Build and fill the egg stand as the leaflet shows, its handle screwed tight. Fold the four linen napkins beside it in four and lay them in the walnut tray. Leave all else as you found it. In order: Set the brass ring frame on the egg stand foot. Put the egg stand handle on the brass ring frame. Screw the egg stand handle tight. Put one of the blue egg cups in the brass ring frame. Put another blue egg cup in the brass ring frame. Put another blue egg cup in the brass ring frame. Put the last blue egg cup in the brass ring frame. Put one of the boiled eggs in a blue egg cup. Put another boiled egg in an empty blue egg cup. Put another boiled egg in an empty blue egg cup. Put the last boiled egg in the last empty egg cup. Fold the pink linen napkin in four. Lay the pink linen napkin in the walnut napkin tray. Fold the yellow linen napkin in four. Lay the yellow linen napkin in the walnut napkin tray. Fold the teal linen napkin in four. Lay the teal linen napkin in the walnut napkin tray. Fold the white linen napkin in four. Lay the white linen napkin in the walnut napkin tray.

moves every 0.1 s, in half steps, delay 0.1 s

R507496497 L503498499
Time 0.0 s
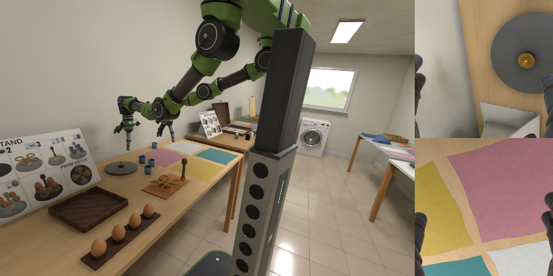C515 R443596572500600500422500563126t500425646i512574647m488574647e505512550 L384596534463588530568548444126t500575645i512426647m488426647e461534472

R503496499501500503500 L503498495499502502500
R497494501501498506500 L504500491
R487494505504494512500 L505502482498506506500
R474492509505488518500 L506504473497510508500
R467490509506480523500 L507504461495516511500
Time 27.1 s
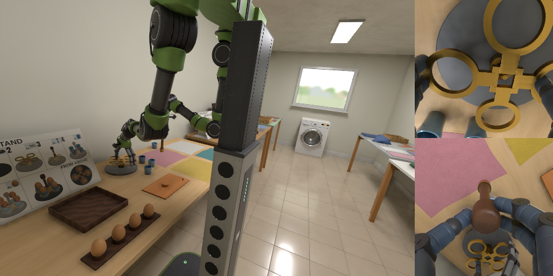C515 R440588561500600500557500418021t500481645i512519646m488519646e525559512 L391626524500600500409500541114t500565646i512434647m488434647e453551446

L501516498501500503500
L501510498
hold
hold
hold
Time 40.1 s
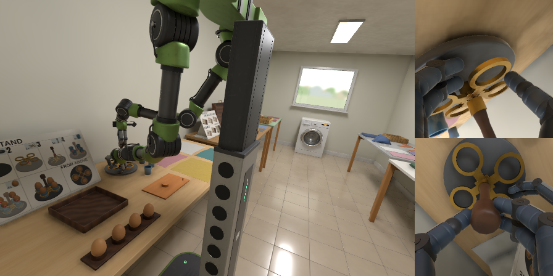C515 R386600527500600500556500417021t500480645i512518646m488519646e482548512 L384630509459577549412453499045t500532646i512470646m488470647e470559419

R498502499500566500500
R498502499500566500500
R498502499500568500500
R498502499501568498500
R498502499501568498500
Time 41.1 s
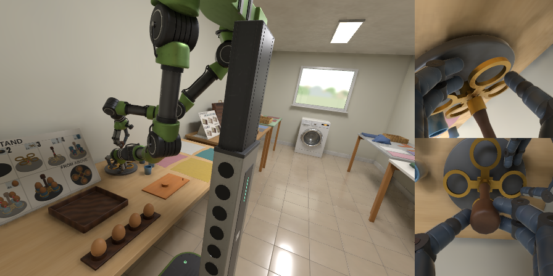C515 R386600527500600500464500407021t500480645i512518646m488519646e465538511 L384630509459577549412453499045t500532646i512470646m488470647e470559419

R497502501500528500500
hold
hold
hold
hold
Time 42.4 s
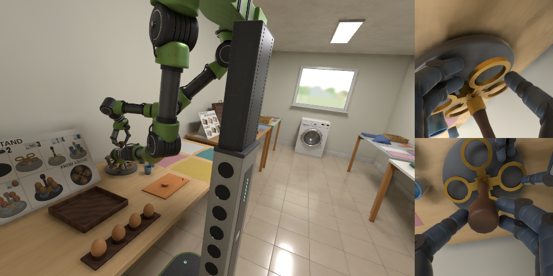C515 R386600527500600500445500416031t500475645i512523646m488523646e462535512 L384630509459577549411453499045t500532646i512469647m488470647e470559419

Rt500497500
Ri500501500m500502500
R502500501500490500500
R502500501500474500500
R500500500500450500500
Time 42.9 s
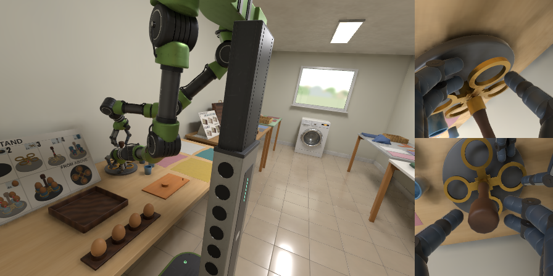C515 R386600527500600500448500415044t500468645i512530647m488530647e462535512 L384630509459577549412453499045t500532646i512469647m488470647e470559419

R501500498500426500500
R502500501500408500500
R503500499500400500500
R502500501500398500500
R502500501500396500500
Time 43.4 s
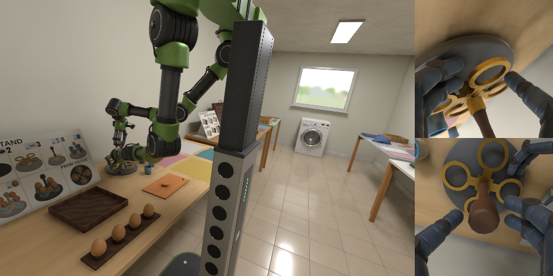C515 R386600527501600500503500400045t500468645i512530647m488530646e471542511 L384630509459577549412453499045t500532646i512469647m488470647e470559419

R502500501502396501500
R502498501501396503500
R502498501501396503500 Li500475501
R502500504499396502500
R501500503499406502500
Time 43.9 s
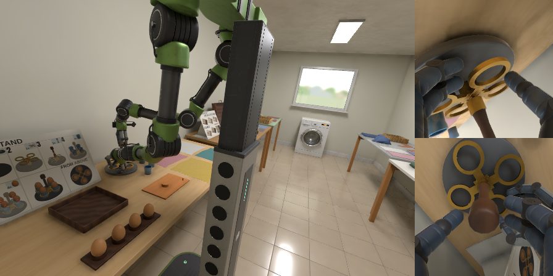C515 R386600527501600500571500430045t500468645i512530647m488530646e483549513 L384630509459577549412453499045t500532646i512469647m488470647e470559419

R501500503499422502500
R501498503501446503500
R502500501500470500500
R502500501500488500500
hold
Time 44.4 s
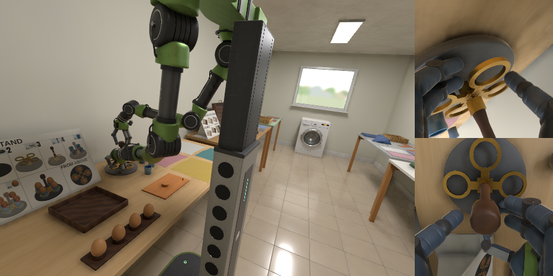C515 R386600527500600500595500469045t500468645i512530647m488530646e488551515 L384630509459577549412453499046t500532646i512469646m488470647e470559419

Rt500505500i500495500m500495500
hold
Rt500505500i500495500m500495500
Rt500505500i500495500m500495500
Rt500505500i500495500m500495500
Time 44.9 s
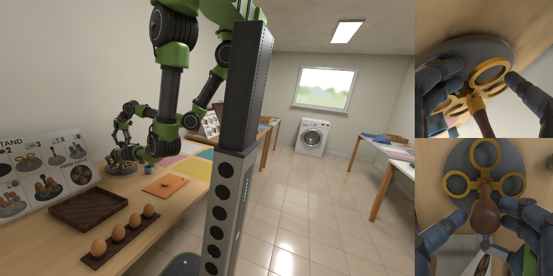C515 R386600527500600500595500469035t500473645i512525647m488526646e488551515 L384630509459577549412453499046t500532646i512469646m488470647e470559419

Rt500505500i500495500m500495500
Rt500505500i500495500m500495500
Rt500505500i500495500m500495500
Rt500501500i500499500m500499500
Rt500509496i500493497m500493497
Rt500518492i500486495m500486495
Rt500524489i500481493m500482493
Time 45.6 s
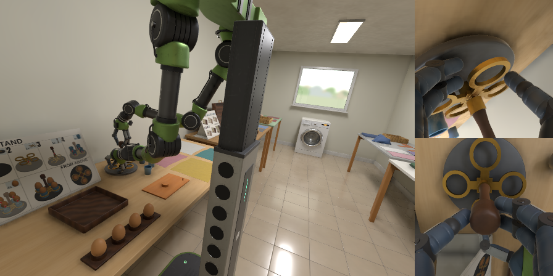C515 R386600527500600500595500469023t500479645i512520647m488520646e488551515 L384630509459577549412453499046t500532646i512469646m488470647e470559419

R500500500500508500500i500482493
R500500500500520500500i500482493m500482493
R501500498500538500500
R503500499500556500500
R502500501500570500500
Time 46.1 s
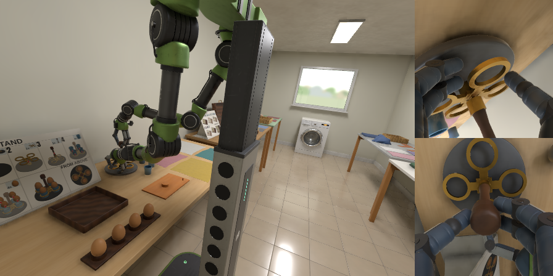C515 R386601527501600500590499457021t500480644i512519646m488519646e487551515 L384630509459577549412453499046t500532646i512469646m488470647e470559419

R500500500502576501500
R501500498502578501500
R501498498502580501500
R501498498500580500500
R500500500500580500500 Li500475502
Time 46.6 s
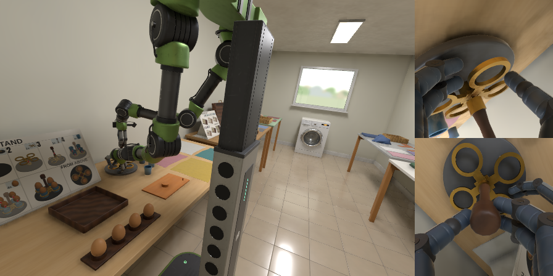C515 R386601527500600500554500416021t500480644i512519646m488519646e482549512 L384630509459577549412453499046t500532646i512469646m488470647e470559419

R500500500500580500500
R498498499500580500500
R498498499500578500500
R498498499500578500500
R498498499500578500500
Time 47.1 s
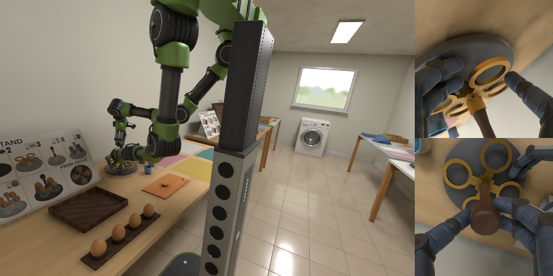C515 R386601527500600500499500400021t500480644i512519646m488519646e473543511 L384630509459577549412453499046t500532646i512469647m488470647e470559419

R498498499501580498500
R498498499501572498500
R498498499500560500500
R498498499500542500500
hold
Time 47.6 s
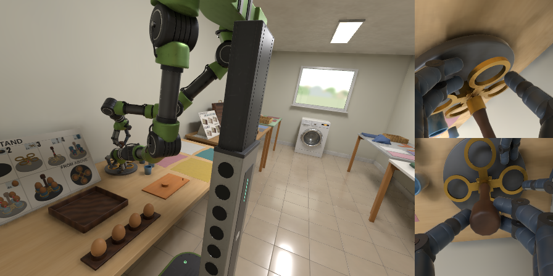C515 R386601527500600500450500413021t500480644i512519646m488519646e464536512 L384630509459577549412453499046t500532646i512469647m488470647e470559419

hold
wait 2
Rt500512496i500491497m500491497
Rt500499500i500499500m500499500
Rt500499500i500501500m500501500
Rt500498500i500503500m500503500
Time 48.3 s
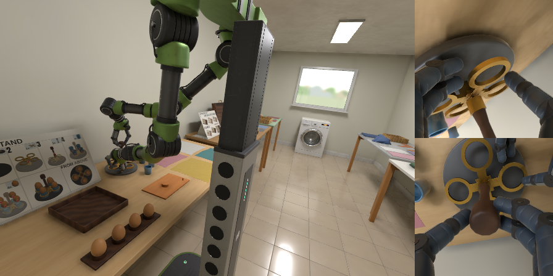C515 R386601527500600500444500417023t500479645i512519646m488519646e462535512 L384630509459577549412453499046t500532646i512469647m488470647e470559419

Rt500498500i500504500m500504500 Li500476502
Rt500493500i500510500m500509500
Rt500491500m500508500
Rt500493500m500507500
Rt500497500
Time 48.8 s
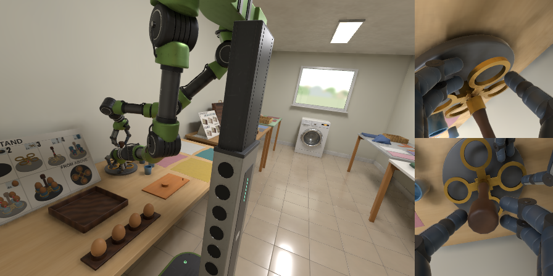C515 R386600527500600500444500417038t500471645i512527646m488527646e462535512 L384630509459577549411453499046t500532646i512469647m488470647e470559419

hold
R502500501500492500500
R500500500500476500500
R500500500500450500500
R500500500500424500500
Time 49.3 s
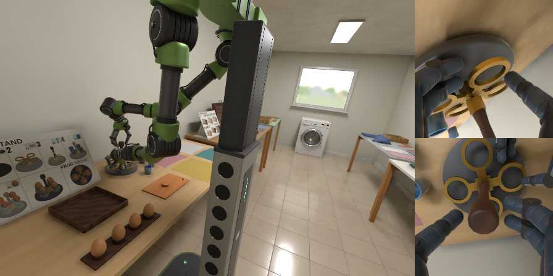C515 R386600527500600500448500415045t500468645i512530646m488530646e462535512 L384630509459577549411453499046t500532646i512469647m488470647e470559419

R502500501500406500500
R502500501500398500500 Li500477501
R502500501500396500500
R502500501499396502500
R502500501499396502500
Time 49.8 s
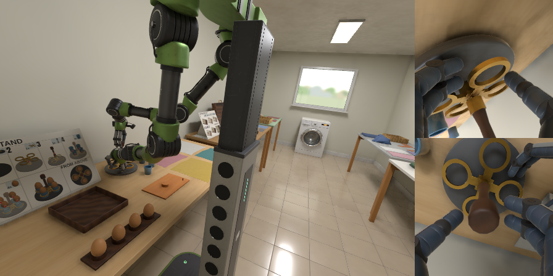C515 R386601527501600500510500400045t500468645i512530646m488530646e473543511 L384630509459577550412453499046t500532646i512469647m488470647e470559419

R502498501501396503500
R502498501501396503500
R503500502501396503500
R502500501500404500500
R501500503502420501500 Li500477502
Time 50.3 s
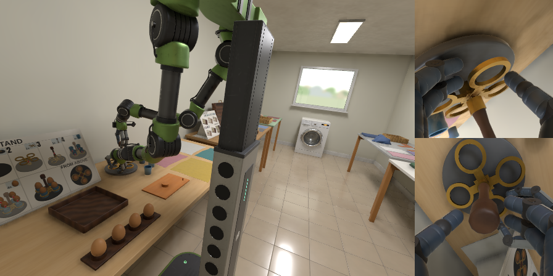C515 R386600527501600500576499435045t500468645i512530646m488530646e485550513 L384630509459577549412453499046t500532646i512469646m488470647e470559419

R499498502501444503500
R502500501499470502500
hold
hold
Rt500504500i500495500m500496500
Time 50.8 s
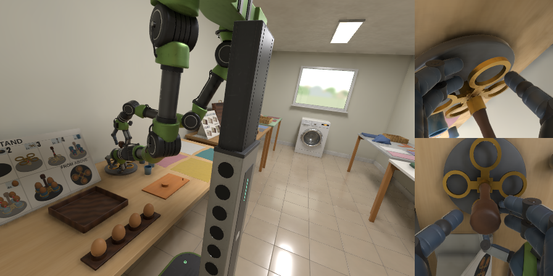C515 R386600527500600500595500469045t500468645i512530646m488530646e488551515 L384630509459577549412453499046t500532646i512469646m488470647e470559419

hold
Rt500504500
Rt500504500i500496500m500496500
Rt500504500i500496500m500496500
Rt500504500i500496500
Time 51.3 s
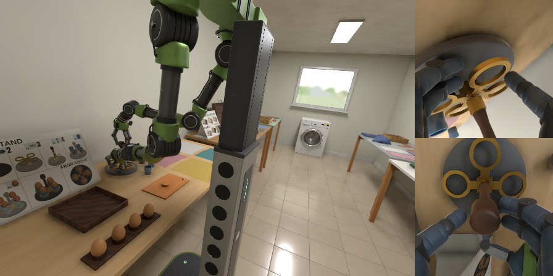C515 R386600527500600500595500469036t500473645i512525646m488526646e488551515 L384630509459577549412453499046t500532646i512469646m488470647e470559419

Rt500504500i500496500m500496500
Rt500504500i500496500m500496500
Rt500504500i500496500
Rt500499500i500501500m500496500
Ri500501500
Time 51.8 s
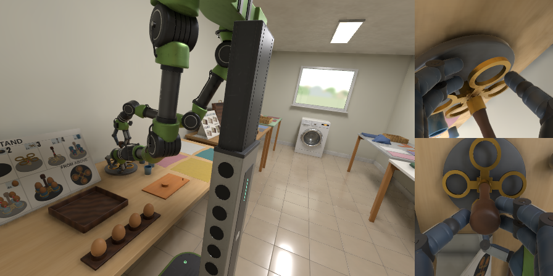C515 R386600527500600500595500469026t500477645i512521647m488520646e488551515 L384630509459577549412453499046t500532646i512469646m488470647e470559419

Rt500508497i500493498m500495499
Rt500518494i500486496m500489496
Rt500515495i500488496m500490496
R500500500500508500500t500515495i500488496m500489496
R502500501500520500500t500515494i500487496m500488496
R502500501500538500500t500516494
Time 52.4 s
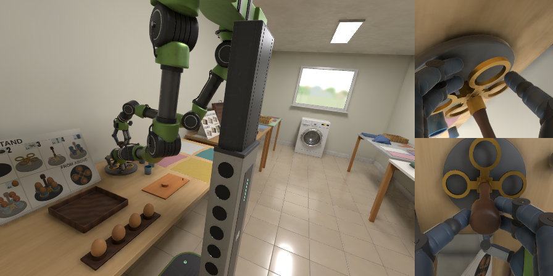C515 R386601527500600500594500467022t500480645i512519646m488519646e488551515 L384630509459577549412453499046t500532646i512469646m488470647e470559419

R502500501500556500500
R500500500500570500500i500486495m500487495
R500500500500576500500t500517493
R500500500502578501500i500485495
R500500500502578501500t500519492i500484494m500486495
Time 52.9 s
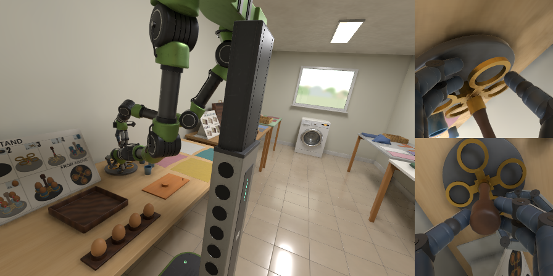C515 R386601527500600499572500430022t500480644i512519646m488519646e485550513 L384630509459577549412453499046t500532646i512469646m488470647e470559419

R501500498501578498500t500521491i500482493m500484494
R500500500500578500500t500522491m500483494
R500500500500580500500
R500500500500580500500i500482493
R501500498500580500500
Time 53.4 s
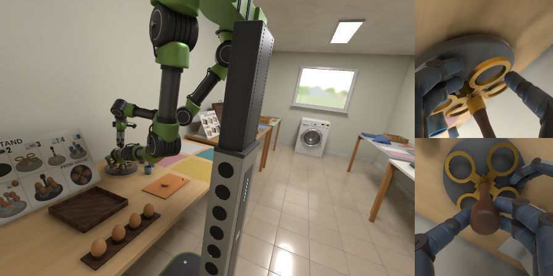C515 R386601527500600500522500402022t500480644i512519646m488519646e477546511 L384630509459577549412453499046t500532646i512469646m488470647e470559419

R501500498501578498500
R498500499501578498500
R498500499498578499500
R498500499498572499500
R498498499500560500500
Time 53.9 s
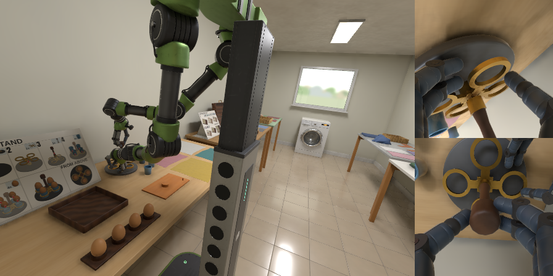C515 R386601527500600500465500406021t500480644i512519646m488518646e467539511 L384630509459577549412453499046t500532646i512469646m488470647e470559419

R498498499500542500500
hold
hold
hold
hold
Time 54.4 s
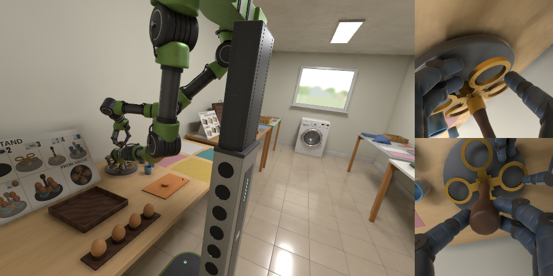C515 R386601527500600501444501417021t500480644i512519646m488518646e462535512 L384630509459577549412453499046t500532646i512469646m488470647e470559419

Rt500511496i500491497m500492497
Rt500499500i500499500m500499500 Li500477503
Rt500499500i500501500m500501500
Rt500498500i500503500m500503500
R500500500t500498500i500504500m500504500 Li500477502
Rt500493500i500509500m500509500
Rt500491500m500509500
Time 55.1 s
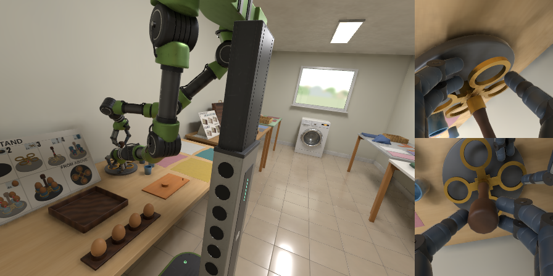C515 R386600527500600501444500417029t500475645i512522646m488522646e461535512 L384629509459577549411454499045t500532646i512469647m488470647e470559419

Rt500493500i500507500
Rt500497500
hold
R502500501500492500500 Li500476501
R502500501500474500500
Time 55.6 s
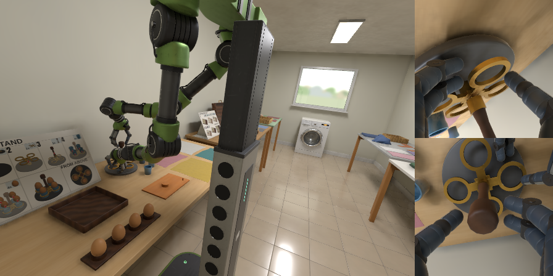C515 R386601527500600500444500417045t500468645i512530646m488530646e462535512 L384629509459577549411454499045t500532646i512469647m488470647e470559419

R502500501500450500500m500501501
R500500500500424500500
R500500500500408500500
R502500501500398500500
R502500501500396500500
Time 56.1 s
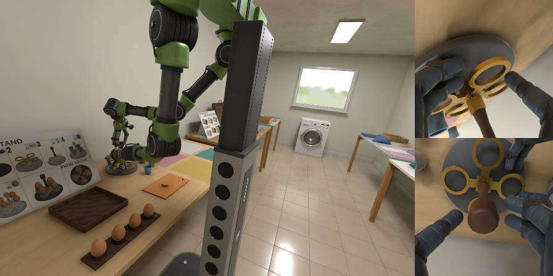C515 R386601527500600500486500401045t500468645i512530646m488531647e468540511 L384630509459577549411454499045t500532646i512469647m488470647e470559419

R502500501500394500500
R502500501500396500500 Li500477501
R502500501501396503500
R502500501501396503500
R502500501501396503500
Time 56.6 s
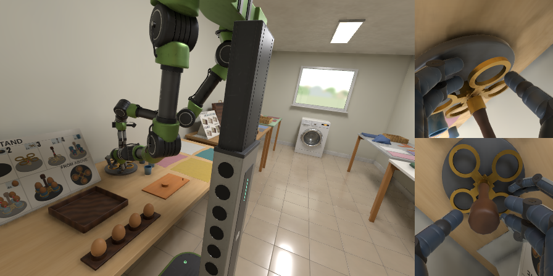C515 R386601527501600500559499419045t500468645i512530646m488531647e481548512 L384630509459577549411454499045t500532646i512469647m488470647e470559419

R501498503499404502500
R501498503499420502500
R501498503499446502500 Li500476501
R502500501500470500500
hold
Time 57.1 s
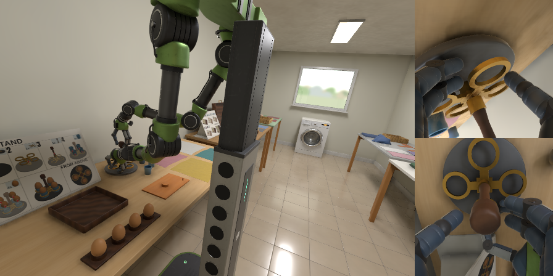C515 R386601527500600500594500466045t500468645i512530646m488531647e488551515 L384630509459577549412453499046t500532646i512469646m488470647e470559419

hold
Rt500504501i500496501m500495500
hold
Rt500504500i500495500m500494500 Li500477501
Rt500505500i500494500m500494500
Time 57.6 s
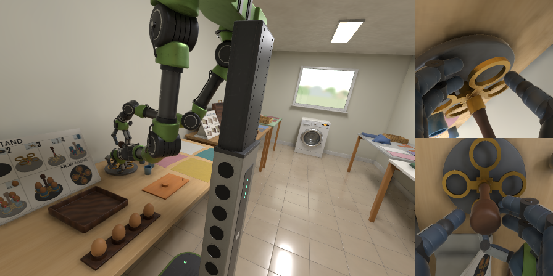C515 R386601527500600500595500469039t500471646i512528647m488527647e488551515 L384630509459577549412453499046t500532646i512469646m488470647e470559419

Rt500506500i500494500m500494500
Ri500494500m500494500
Rt500505500i500494500m500494500
Rt500505500i500494500m500498500
Rt500501499i500498499 Li500477502
Rt500510496i500492497m500492497
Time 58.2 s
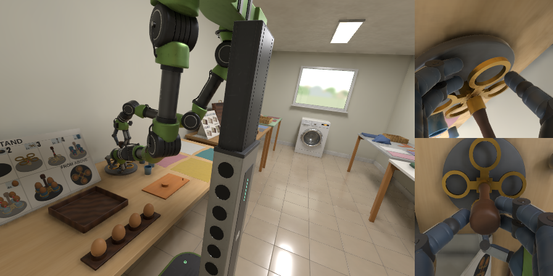C515 R386600527500600500595500469025t500478646i512520647m488521647e488551515 L384630509459577549412453499046t500532646i512469646m488470647e470559419

Rt500518492i500486494m500484494
Rt500519492i500485494
R500500500502506501500t500516494i500487495m500486495
R500500500502520501500
R500500500500538500500
R500500500499556502500
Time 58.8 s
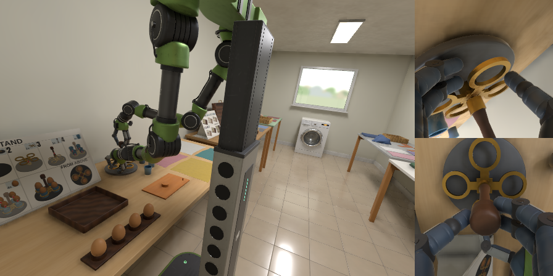C515 R386601527500600500594500466022t500479644i512519646m488519646e488551515 L384630509459577549412453499046t500532646i512469646m488470647e470559419

R500500500499570502500
R500500500502576501500t500517494i500486495m500485495
R500500500500580500500t500519492i500484494m500483494
R500500500500580500500t500521491i500483493m500482493
R501500498500580500500t500522490i500482493m500481492 Li500477503
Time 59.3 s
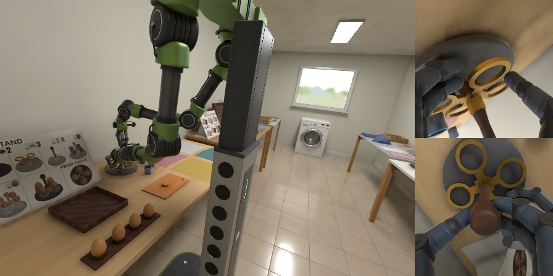C515 R386601527500600500568500426022t500480644i512519646m488519646e484549513 L384630509459577549412453499046t500532646i512469646m488470647e470559419

R500498500503578499500
R500498500501578498500m500481493
R498498499501580498500
R498498499500580500500
R498498499500580500500
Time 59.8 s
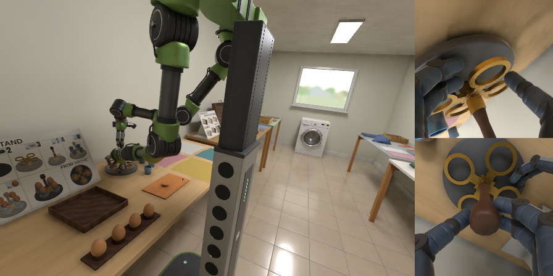C515 R386601527500600500517500401022t500480644i512519646m488519646e475545511 L384630509459577549412453499045t500532646i512469647m488470647e470559419

R498498499500578500500
R498498499500580500500
R498498499501572498500
R498498499501560498500 Li500476501
R498498499500542500500
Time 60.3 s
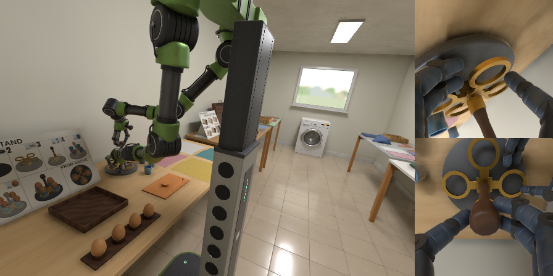C515 R386601527500600500460500408022t500480644i512519646m488519646e465537512 L384630509459577549412453499045t500532646i512470647m488470647e470559419

hold
hold
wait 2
Rt500512496i500491497m500491497
Rt500499500i500499500m500499500
Rt500499500i500501500m500501500
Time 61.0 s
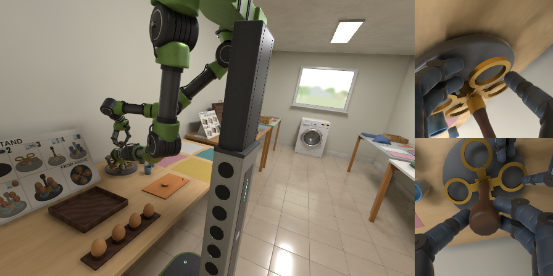C515 R386601527500600500444500417022t500479644i512518646m488518646e462535512 L384630509459577549412453499045t500532646i512469647m488470647e470559419

Rt500498500i500503500m500503500
Rt500498500i500504500m500504500
Rt500493500i500510500m500510500
Rt500491500m500509500 Li500477501
Rt500493500m500507500
